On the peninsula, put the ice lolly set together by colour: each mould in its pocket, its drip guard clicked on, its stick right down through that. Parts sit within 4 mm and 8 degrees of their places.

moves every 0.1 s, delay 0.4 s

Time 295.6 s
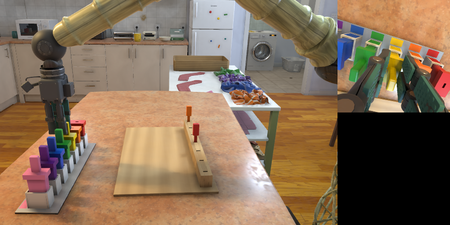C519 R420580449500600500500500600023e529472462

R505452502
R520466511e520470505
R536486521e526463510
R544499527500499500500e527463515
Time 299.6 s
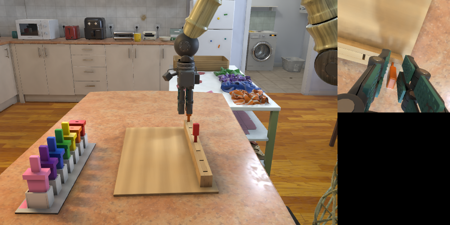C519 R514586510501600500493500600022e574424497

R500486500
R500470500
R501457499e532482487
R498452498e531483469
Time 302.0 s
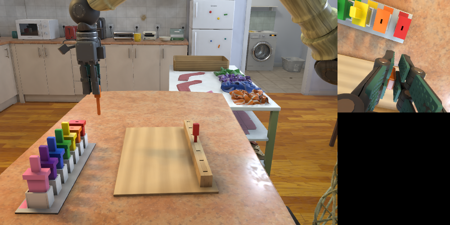C519 R436558474501600500499500600010e545450462

R482509492
R492513496
R498508499
hold
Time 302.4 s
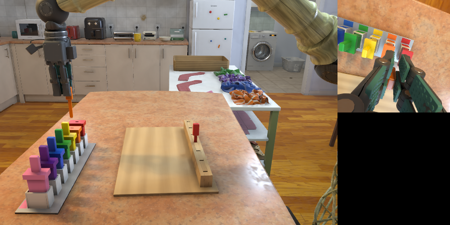C519 R417557465501600500500500600010e533466461

hold
hold
R509502499
R517504499
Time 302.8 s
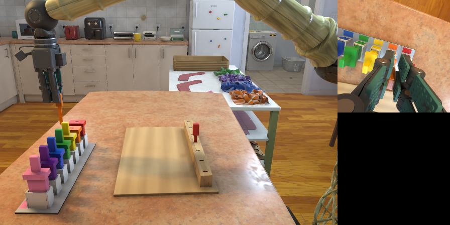C519 R412561463500600499501501600010e528473461

R519502499e511486492
R517501499
R510503499500500499500
R502504500
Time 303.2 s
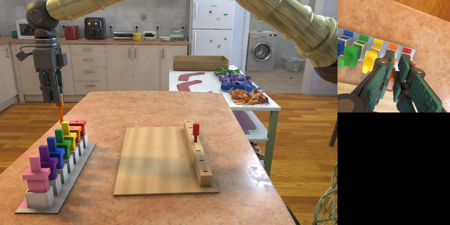C519 R413562463500600499501501600010e529471460

R500507501
R500507500
R501504499
hold
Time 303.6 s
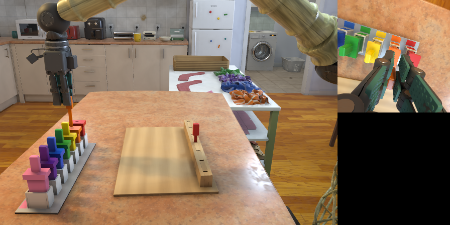C519 R420563462500600499501501600010e533466458

hold
R501511500
R501521500
R500527500
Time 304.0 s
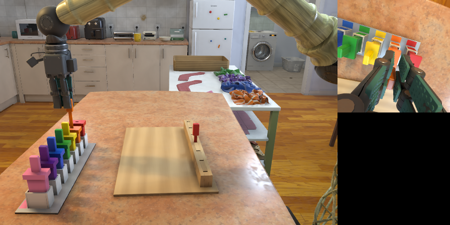C519 R420566463501600499501501600010e533467458

R500527500
R501525500
R501521499
R501513499
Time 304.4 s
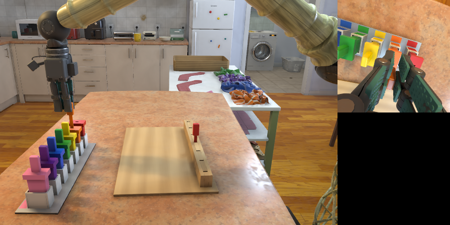C519 R420568463501600499501501600010e532468458

hold
hold
R500506500
hold
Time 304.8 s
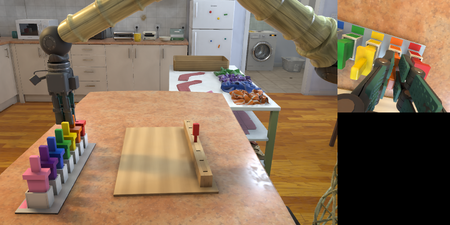C519 R420579463501600499501501600010e529473458

R501503500
R501501500500500500512
hold
hold
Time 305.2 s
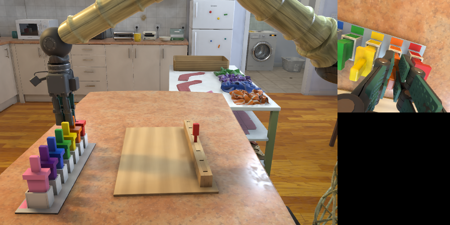C519 R420579463501600499501501600010e529473458

hold
hold
R500499499
R500496499
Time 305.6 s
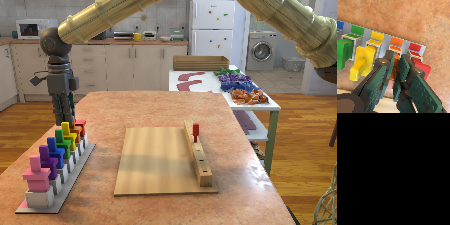C519 R420579463501600499501501600010e529472458

R501485499
R501471500
R502457500
R505452500e514479499
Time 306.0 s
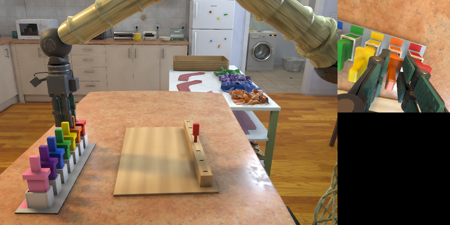C519 R419580463501600499501501600023e529473458

R521466499
R540486500500499500500
R550499501
R553505502501499500500
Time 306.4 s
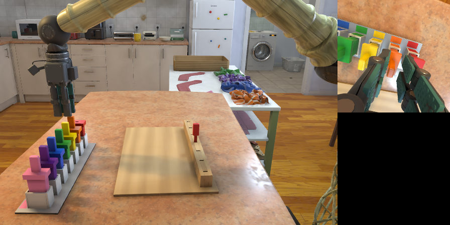C519 R420568463501600499501501600023e532468459

R554510501
R553511500500499499500
R553510500500499499500
R554510501500499499500e529478495
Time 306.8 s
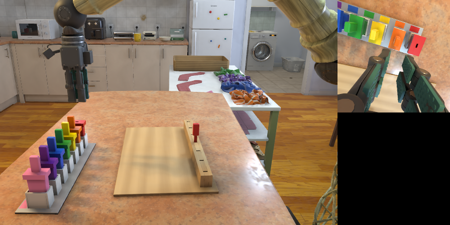C519 R434560463500600499500501600023e544452457

R554510501500499499500
R553510500500499499500
R553509500500498499500
R553510501
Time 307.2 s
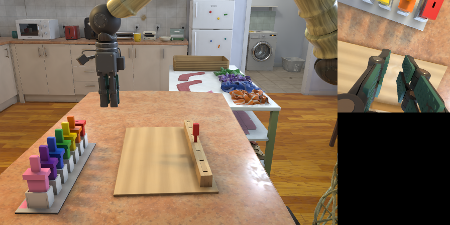C519 R457564464500600499498501600023e558440456

R553510501
R552510501501499500500
R551509501
R548509500500499499500
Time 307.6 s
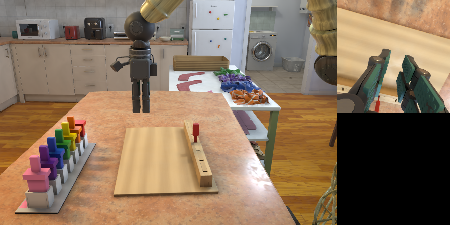C519 R481569464500600499496501600023e570431456

R539507500
R528505501500499499500
R514503500
R505501500
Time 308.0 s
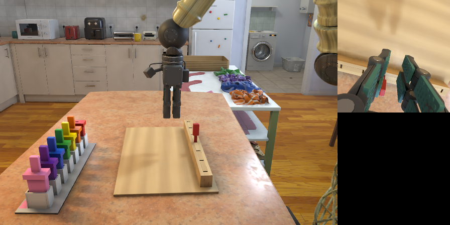C519 R504574465499600500495500600023e582424456

hold
hold
R500510498e491505495
R500520497
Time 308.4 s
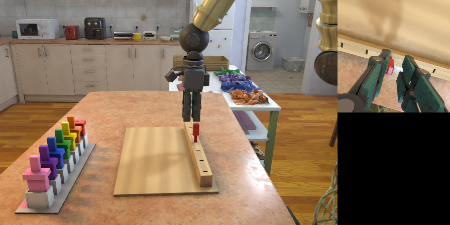C519 R517576466500600500494500600023e587421458

R500523498
R500520500
R501511501
hold
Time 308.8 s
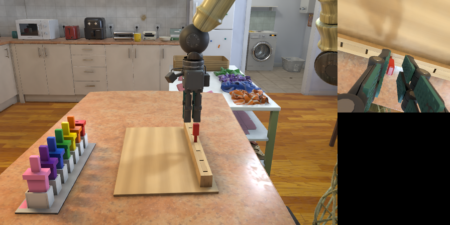C519 R517578465500600500494500600023e586422457

hold
R500500499501500500477
R500500500
hold
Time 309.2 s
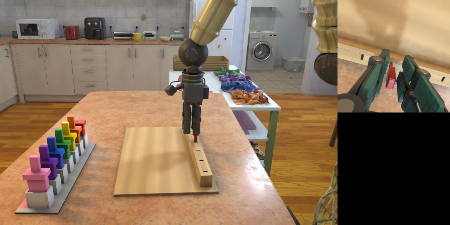C519 R517586465501600500494500600023e579425458

hold
hold
hold
R500487500
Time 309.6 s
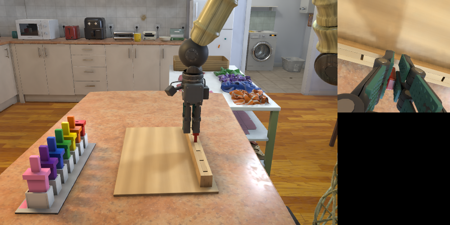C519 R517586465501600500494500600011e579425456

R500472500
R501459500
R498454500
R483461501
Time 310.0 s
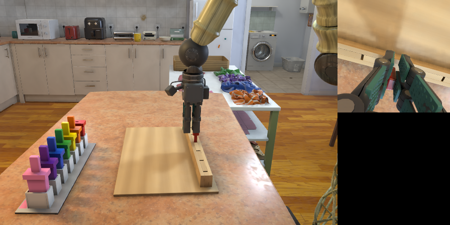C519 R517586465501600500494500600010e579425457

R467474503
R454487505
R449495506499501500500
R449497506
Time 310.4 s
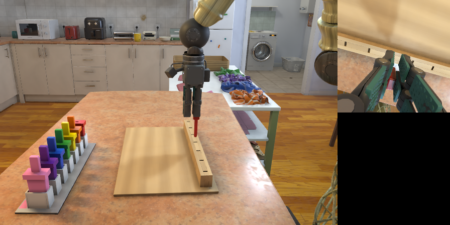C519 R517570465500600500494500600010e592419456

R450497506500501501500e467516500
R449497506e467518498
R448497505500501501500
R449497505500502501500
